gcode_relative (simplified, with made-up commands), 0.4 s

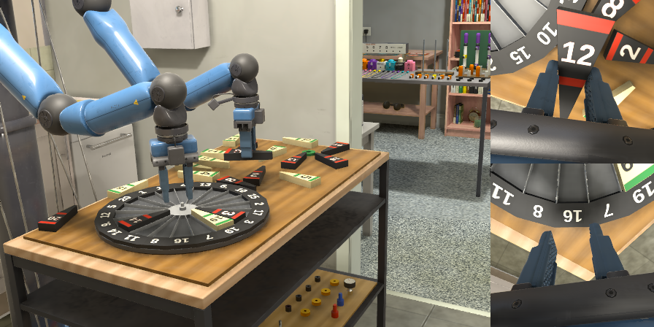R 665 -190 137, 0 0 -100, 70 71 0, 40. L 622 183 130, 1 0 -100, -29 96 0, 32. Base. Camera 1437 -1160 569, -50 82 -29, 86 51 -5

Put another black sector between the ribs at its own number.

T1 G91 G1 X1.3 Y-49.6 Z-22.4 A0.2 B0.2 C-10.3 S39.6
T2 G91 G1 X-33.5 Y-87.1 Z-14.5 A0.0 B0.1 C5.5 S25.6
